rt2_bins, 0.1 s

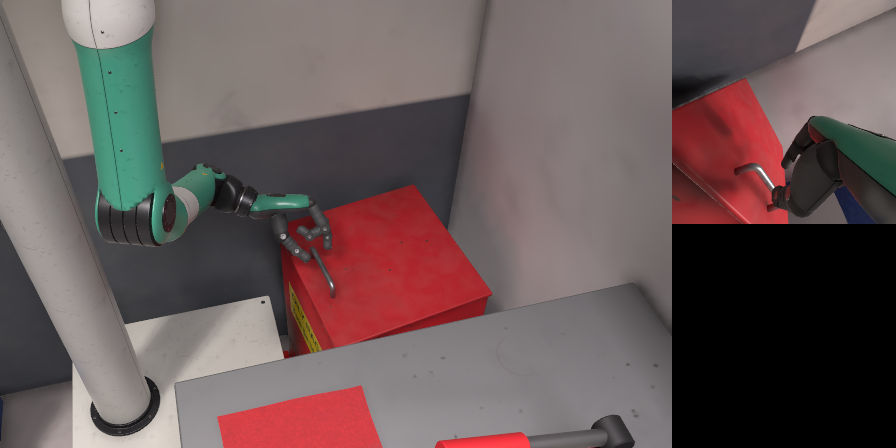R 342 62 644, 36 -55 -76, 93 13 34, 17, tips 22 32 153, 23 84 155, 9 54 93. Camera 140 -901 1765, 17 66 -73, 97 -25 0

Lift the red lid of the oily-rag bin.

0 131 123 120 128 128 128 217 128 128 128 128 128 128 128 128 128
